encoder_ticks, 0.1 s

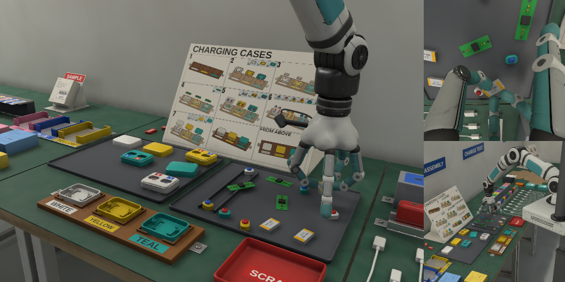R joints 2 64 74 0 42 32, 697 -25 44, 0 0 -100, 83 -55 0, 20, tips 0 -18 132, 105 -34 136, 11 14 132, -11 14 132, -107 -35 134. Torso joints 781. Base. Camera 136 -395 370, 58 74 -35, 79 -61 2
2074,2772,2890,2044,2528,2407,20,0,-18,132,105,-34,136,11,14,132,-11,14,132,-107,-35,134,781,0,0,2048

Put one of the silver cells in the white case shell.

2057,2700,3039,2043,2452,2318,18,0,-16,131,108,-35,133,10,13,131,-10,14,131,-108,-35,134,781,0,0,2048
